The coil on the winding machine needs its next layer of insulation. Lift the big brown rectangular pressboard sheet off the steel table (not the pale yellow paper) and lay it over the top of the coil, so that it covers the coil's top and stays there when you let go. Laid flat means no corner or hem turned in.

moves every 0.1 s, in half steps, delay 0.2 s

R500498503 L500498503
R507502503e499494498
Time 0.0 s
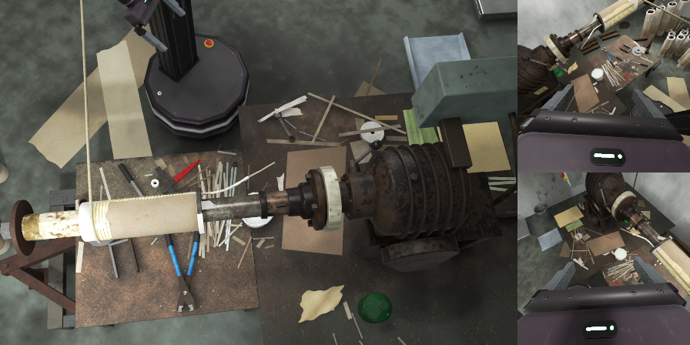C571 R458797452566571476466500406110e358794490 L537818515475566429417523550110e568801631

R521510502500498500500e499482506
R544522501498496501500e504466499
R568530499500492503500e515460470
R582538499501490502500 L500500503
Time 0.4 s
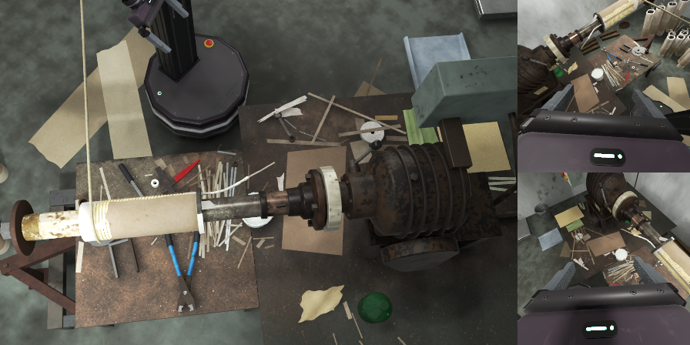C571 R462798452566572477467500406110e358792490 L537818515475566429417523550110e568801631

R589542498501492502500
R591542497500492500500
R591540497498490501500
R591540497498490501500
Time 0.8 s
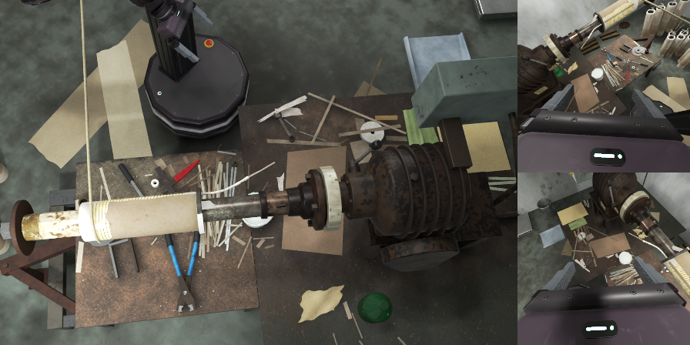C571 R480807451566573482473500404110e365785478 L537818515475566429417523550110e568802631

R591542497501492502500e617566396
R591542497500492503500e621570415
R590542500500490503500e610552440
R590542500498490501500e596526459
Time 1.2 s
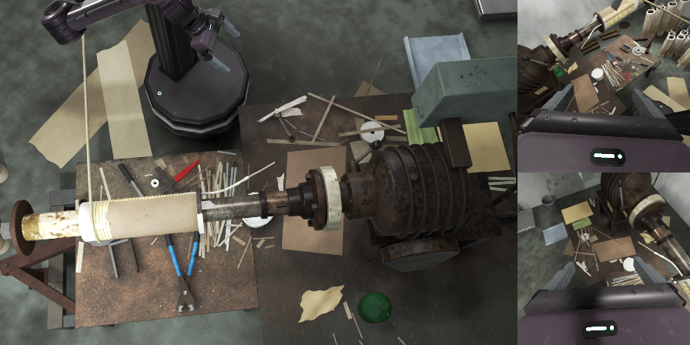C571 R501817449566574487480501402110e385793455 L537818515475566429417523550110e568801631

R589540498498492501500e587518471
R589540498498490501500e584514478
R591542497498490501500e586510484
R590540496498492501500
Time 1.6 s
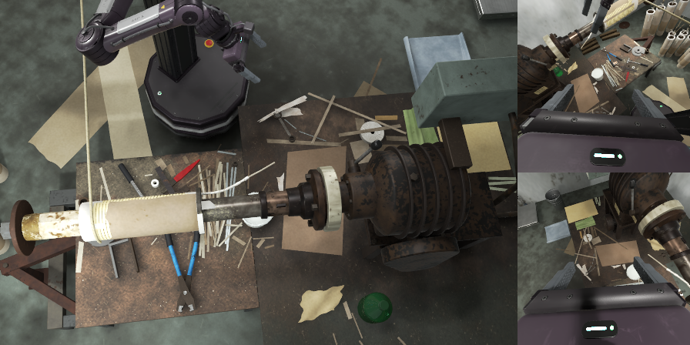C571 R521826448565575492488500401110e406801445 L537818515475566429417523550110e568801631

R590540496500492503500
R590542496500490503500
R590542496498490501500
R590540496500492500500
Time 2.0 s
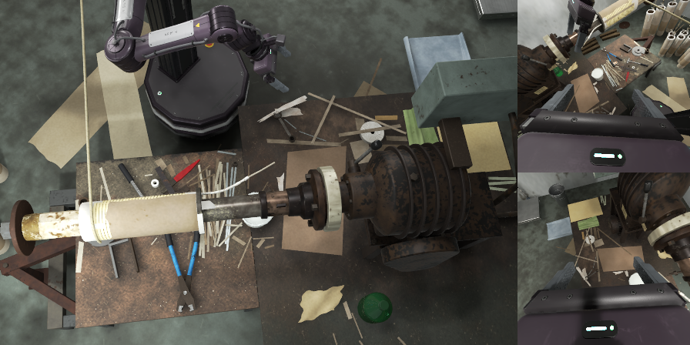C571 R541836446564577497495500400110e425805442 L537818515475566429417523550110e568801631

R590540496500492500500
R589538494498490501500
R589538494498490501500
R587536495500492500500
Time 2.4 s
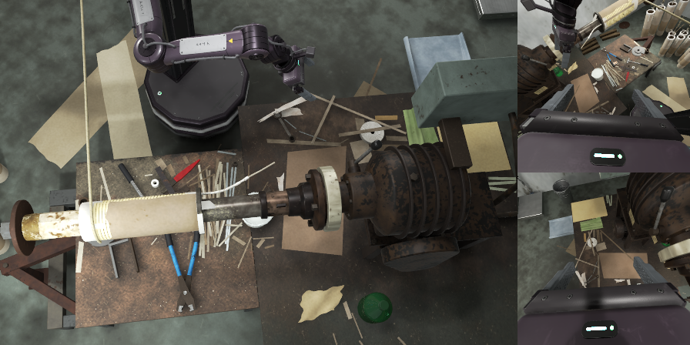C571 R562846445563578501502500400110e443808444 L537818515475566429417523550110e568801632

R580536495500492500500
R560526495498494501500
R538512495
R517504496499498498500
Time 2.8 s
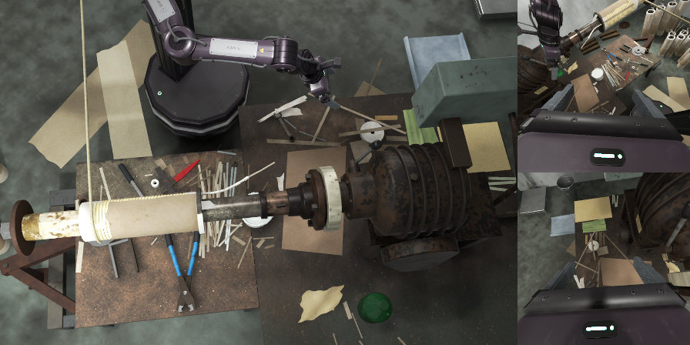C571 R580855444561579506509501400110e462808450 L537818515475566429417523550110e568801632

hold
hold
R497496500
hold
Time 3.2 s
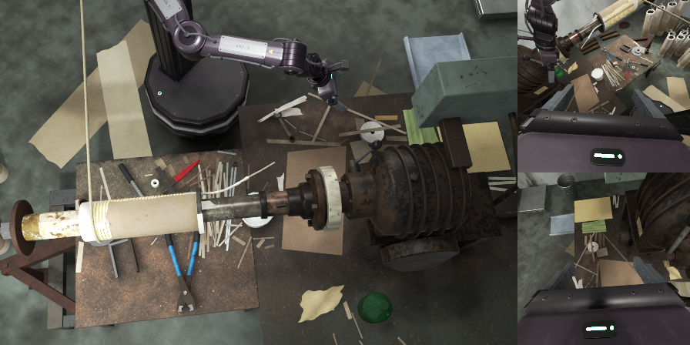C571 R584856443561579506510500401110e468807454 L537818516475566429417523550110e568801632

hold
hold
hold
R494496502
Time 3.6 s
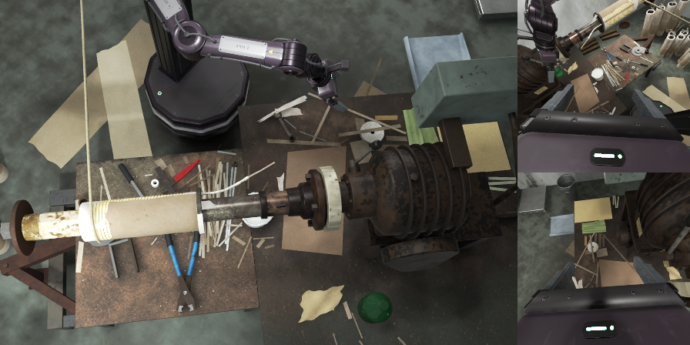C571 R584856443561579506510500401110e468807454 L537818516475566429417523550110e568801632

hold
hold
R497498502
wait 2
R496502501 L497502500
R496508501e509514506 L497508500e502512496
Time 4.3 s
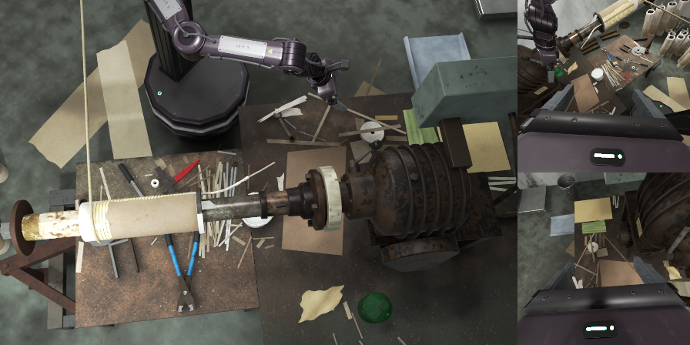C571 R584856443561579506510500401110e468807453 L537818516475566429417523550110e568801632

R496516501e509522506 L497516502e502520496
R498522501e509524506 L497522502e502526496
R498526501e508526504 L497526500e502530496
R497534502e508534504 L497532500e502536496
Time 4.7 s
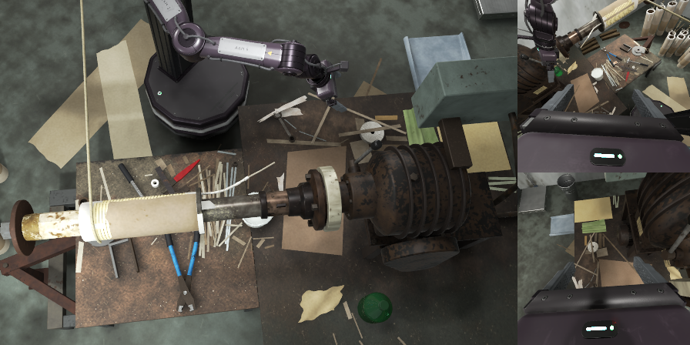C571 R584858443561579506510500401110e468809454 L537820516475566429417523550110e568804632

R496538501e506540505 L498538501e502542496
R496544501e506542505 L497544502e499544498
R496548501e506540505 L496548501e500542500
R497538502e508536504 L497540500e502538499
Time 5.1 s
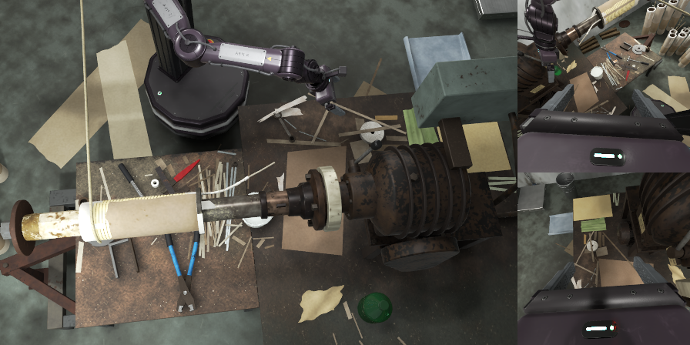C571 R584866443561579506510500401110e468817454 L537828515475566429417523550110e568811632

R497538502e508538504 L498538501e500542497
R496534501e508536504 L497536502e500540497
R497534500e508532504 L496532501e500536497
R498532501e508534504 L497534500e502536496
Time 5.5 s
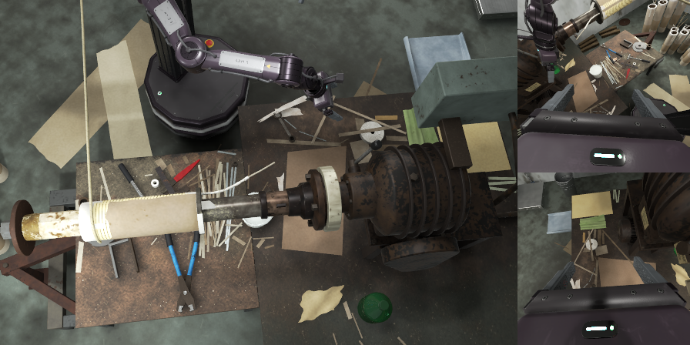C571 R584875443561579506510500401110e468826454 L537837515475566429417523550110e568820632

R497538502e508540504 L498538501e502542496
R497540502e508540504 L498540501e500544497
R497538502e508538504 L498538501e502542496
R496536501e508538504 L496536501e502540496
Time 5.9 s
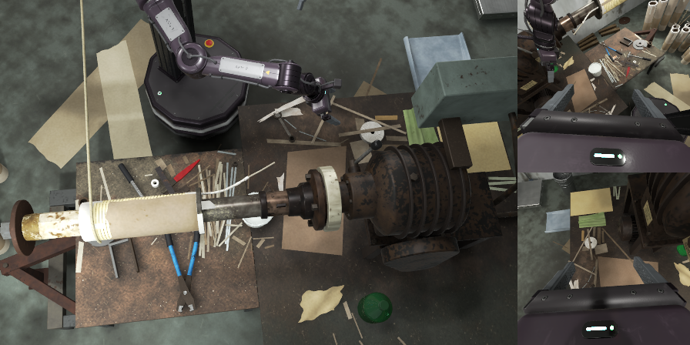C571 R584884443561579506510500401110e468834454 L537846515475566429417523550110e568828632

R496534501e508536504 L496534501e502538496
R497536500e508534504 L497536500e500538497
R498536501e508536504 L498536501e500538497
R497536502e507538503 L498536501e500540497
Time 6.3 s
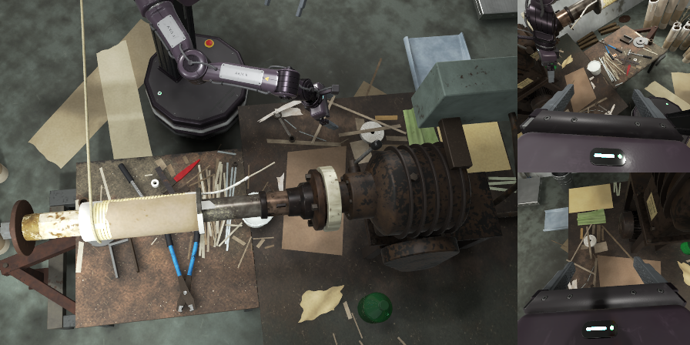C571 R584892443561579506510500401110e468843454 L537854515475566429417523550110e568837632

R497540502e505540504 L498540501e502544496
R497540500e506540505 L498540501e500544497
R497532500e508534504 L497532500e502536496
R497534502e507536503 L496534501e502538496
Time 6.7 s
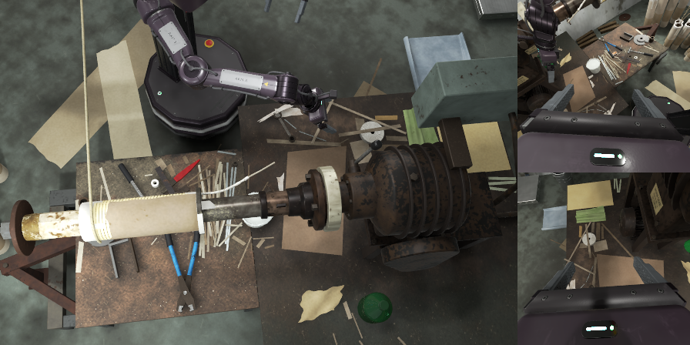C571 R584901443561579506510500401110e468851454 L537863516475566429417523550110e568845632

R497540502e505542504 L497542502e500546497
R496542501e506542505 L498542501e502546499
R497534500e506536505 L497536500e500538497
R498530501e507530503 L497530500e500532497
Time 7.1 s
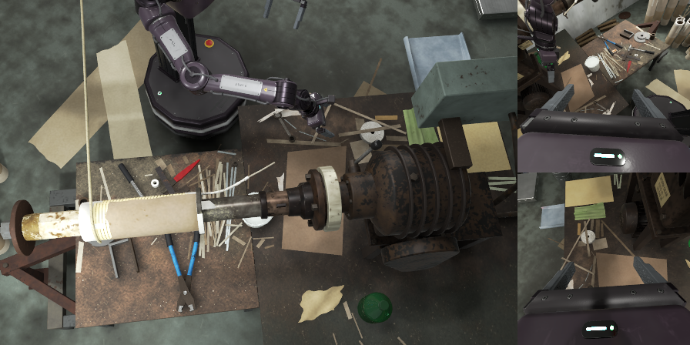C571 R584910443561579506510500401110e468860454 L537872516475566429417523550110e568854632

R497532502e507534503 L497532502e502536496
R496534501e505538504 L498534501e502540496
R498536501e506536505 L497536500e500538497
R498532501e508532504 L497534500e500534497
